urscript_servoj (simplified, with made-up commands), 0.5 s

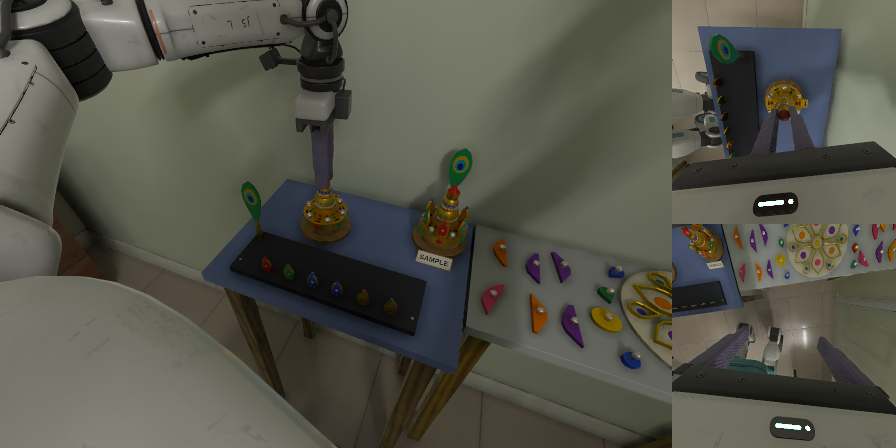R joints 155 25 -126 81 -35 102 -138, 404 -174 362, 0 0 -100, 0 -100 0, 128. L joints 115 56 -111 86 -76 91 -37, 497 368 113, -1 0 -100, 90 43 -1, 22. Torso joints 216. Base. Head 38 43. Camera 135 52 437, 58 46 -68, 62 -78 0
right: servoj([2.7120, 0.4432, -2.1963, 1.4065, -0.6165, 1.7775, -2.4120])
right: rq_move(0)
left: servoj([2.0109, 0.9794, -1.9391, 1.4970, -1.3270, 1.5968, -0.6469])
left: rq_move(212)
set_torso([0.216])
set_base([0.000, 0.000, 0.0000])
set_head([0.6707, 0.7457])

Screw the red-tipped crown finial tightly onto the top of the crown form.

right: servoj([2.7127, 0.4443, -2.1963, 1.4073, -0.6165, 1.7776, -2.4119])
left: servoj([1.9710, 0.9908, -1.8771, 1.5070, -1.3563, 1.6154, -1.6806])
left: rq_move(224)
set_base([0.000, 0.000, 0.0001])
